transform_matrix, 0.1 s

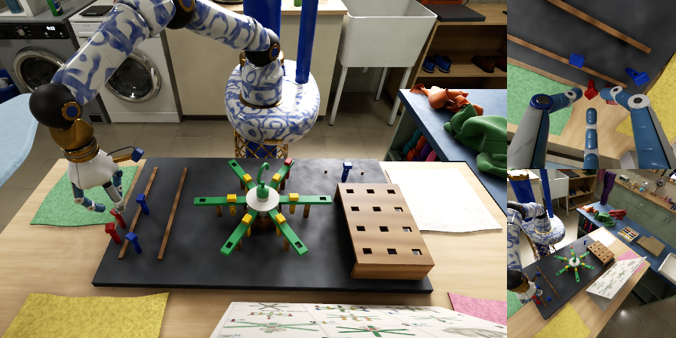R 551 -341 113, -1 1 -100, 99 -13 -1, 32, tips 0 -24 147, 21 12 146, -21 12 147. Base. Camera 967 -8 614, -73 -2 -69, -2 100 -1
matrix: 0.126 0.992 -0.008 0.551 0.992 -0.125 0.008 -0.341 0.007 -0.009 -1.000 0.113; gripper: 0.032; thumb: 0.000 -0.024 0.147; index: 0.021 0.012 0.146; middle: -0.021 0.012 0.147
base: 0.000 0.000 0.000

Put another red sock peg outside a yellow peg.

matrix: 0.126 0.992 -0.003 0.553 0.992 -0.126 0.001 -0.342 0.001 -0.003 -1.000 0.113; thumb: 0.000 -0.025 0.146; index: 0.021 0.011 0.146
